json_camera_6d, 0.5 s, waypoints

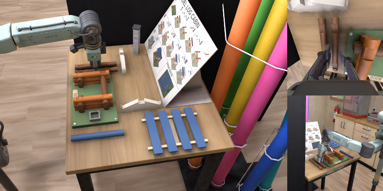R -200 -120 1112, -8 49 87, 16 86 -48, 27. Base. Camera 773, 3 -69 -73
{"arm": {"position": [-0.200, -0.120, 1.112], "rotation": [0.984, -0.103, 0.146, 0.161, 0.863, -0.478], "gripper": 0.027}, "base": [0.000, 0.000, 0.000]}

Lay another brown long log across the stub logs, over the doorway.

{"arm": {"position": [-0.200, -0.112, 1.127], "rotation": [0.982, -0.110, 0.151, 0.170, 0.863, -0.477], "gripper": 0.000}, "base": [0.000, 0.000, 0.000]}
